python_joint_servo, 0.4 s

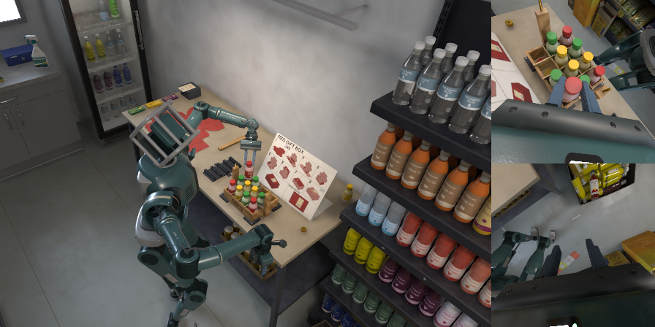R joints 123 65 -124 102 -78 84 9, 440 -358 1023, 0 0 -100, 40 -92 0, 48. L joints 102 76 -104 101 -43 75 -79, 408 273 1039, -8 -71 -70, -99 10 0, 29. Torso joints 413. Base. Camera 333 -1236 2331, 3 76 -65, 100 -1 3
right.servo_j([2.148, 1.135, -2.161, 1.788, -1.354, 1.468, 0.159])
right.gripper.move(0.048)
left.servo_j([1.777, 1.329, -1.822, 1.759, -0.753, 1.305, -1.383])
left.gripper.move(0.029)
torso.move(0.413)
base.move(0.000, 0.000, 0.000)

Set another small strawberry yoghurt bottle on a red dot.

right.servo_j([2.148, 1.136, -2.161, 1.788, -1.355, 1.468, 0.159])
left.servo_j([1.742, 1.325, -1.830, 1.755, -0.759, 1.273, -1.411])
left.gripper.move(0.025)
